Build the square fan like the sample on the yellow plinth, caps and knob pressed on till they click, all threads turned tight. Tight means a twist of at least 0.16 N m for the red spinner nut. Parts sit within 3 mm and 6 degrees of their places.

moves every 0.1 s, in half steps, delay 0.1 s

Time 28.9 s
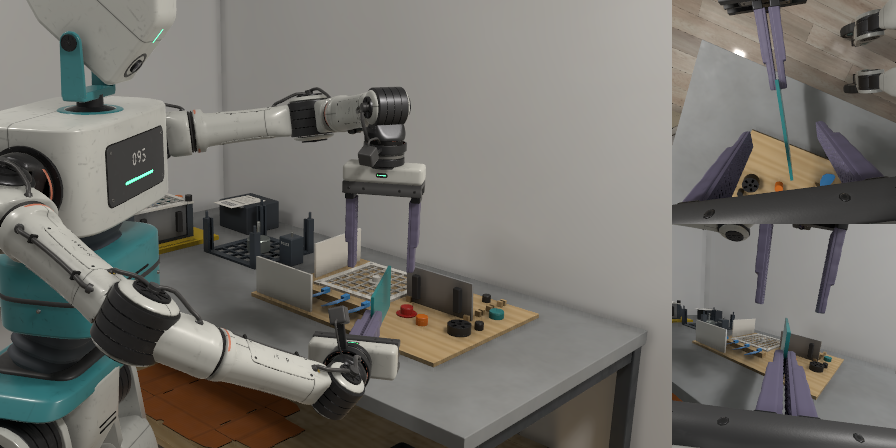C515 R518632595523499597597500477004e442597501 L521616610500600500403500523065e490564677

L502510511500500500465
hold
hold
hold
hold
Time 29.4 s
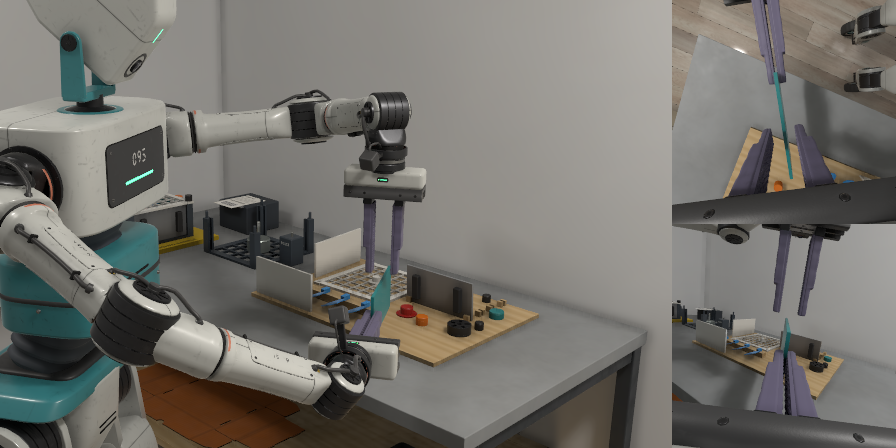C515 R518632595523499597597500477004e442597501 L522618611500600500403500523030e490565678

hold
L500512498
L498524498502502498500
L498526500
L498524500
L500522500
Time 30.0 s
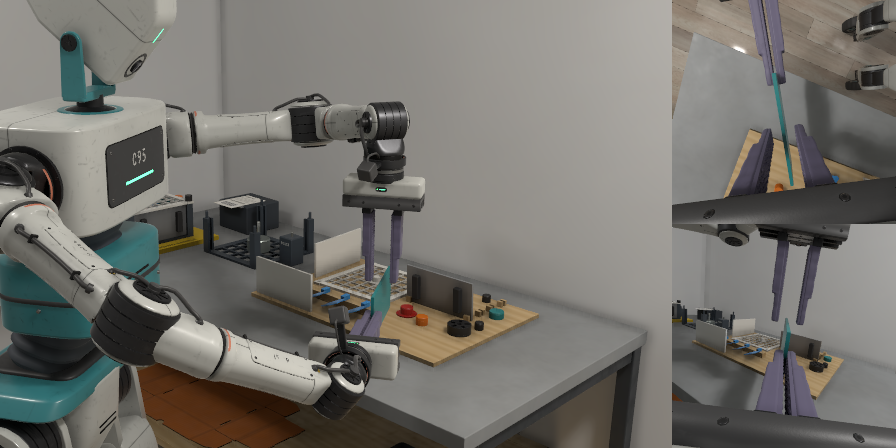C515 R518632595523499597597500477004e442597501 L521623611500600501403500524030e490567678

L500518500
L500510500
L500504500
hold
L500500500500500500470
hold
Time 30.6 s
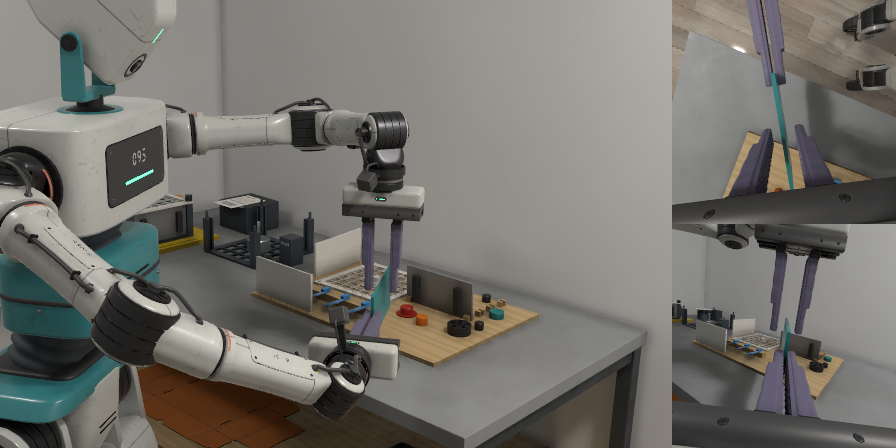C515 R518632595523499597597500477004e442597501 L521625611500600501403500524030e490568678

L500500500
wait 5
R500500500500500500522
hold
hold
L500500500500500500500
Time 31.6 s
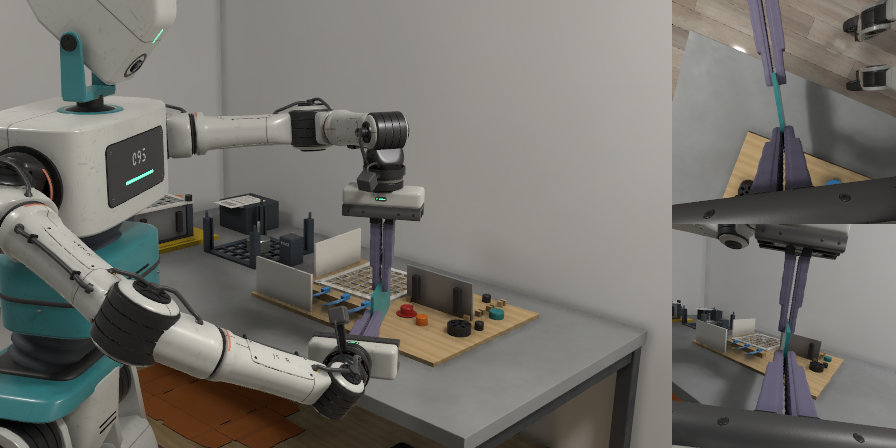C515 R518632595523499597597500477004e442597501 L521625611501600501403500524004e490568678

hold
hold
R499500494
R495500481
R491500462
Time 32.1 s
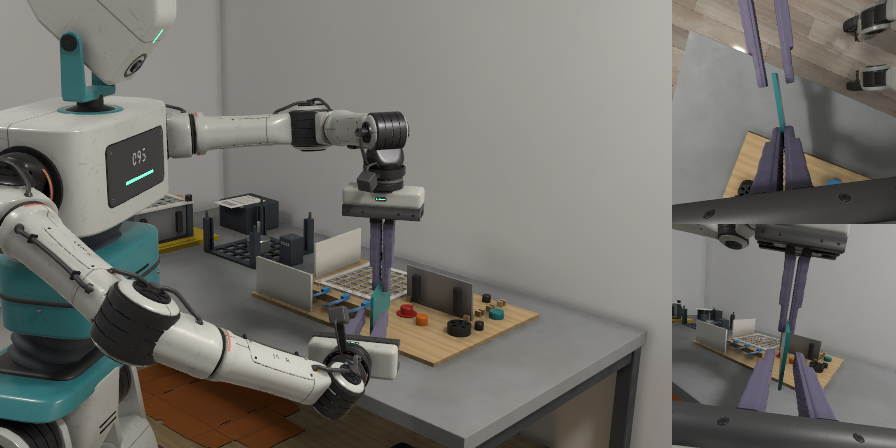C515 R518632594523499597597500477026e442597500 L521625611501600501403500524004e490568678

R486500445
R484500434e481486472
R484500430
R486500441
R490498457
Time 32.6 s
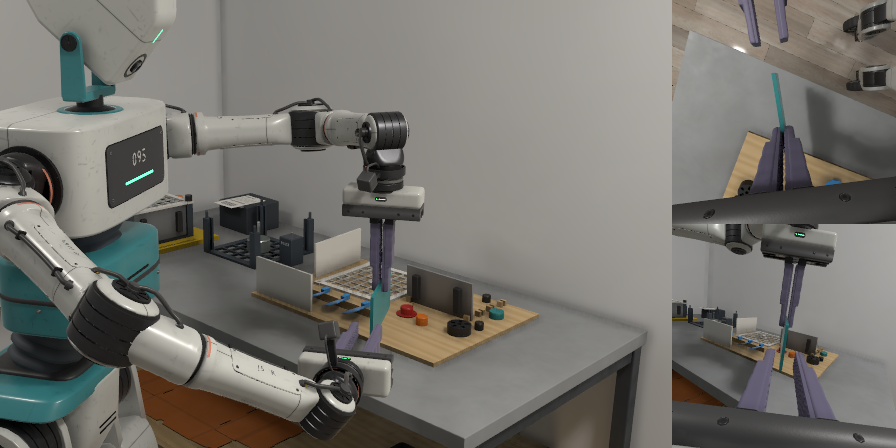C515 R514632578524499597597500476026e436594493 L521625611501600501403500524004e490568678

R493498474500498498500
R498500489
hold
hold
hold
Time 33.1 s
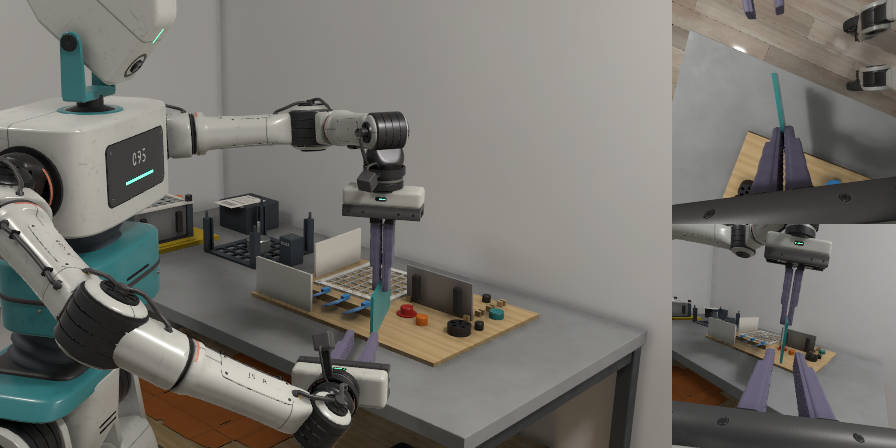C515 R513631573523499597597499477026e435594492 L522625611501600501403500524004e490568678

hold
R497494504499498496500
R493484507496496487500
R490474508496492477500
R483466513494488468500e508482499
R479456516491484458500e507472497
